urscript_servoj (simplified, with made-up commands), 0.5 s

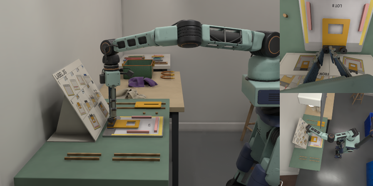R joints -31 79 -71 64 -108 -78 135, 670 21 60, 1 0 -100, -28 96 0, 23. Torso joints 418. Base. Camera 424 1607 514, 8 -97 -23, -100 -7 -2
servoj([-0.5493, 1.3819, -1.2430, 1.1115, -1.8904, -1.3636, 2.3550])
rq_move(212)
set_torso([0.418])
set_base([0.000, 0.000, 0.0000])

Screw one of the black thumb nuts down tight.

servoj([-0.5575, 1.4039, -1.2810, 1.1109, -1.8520, -1.3849, 2.6228])
rq_move(255)
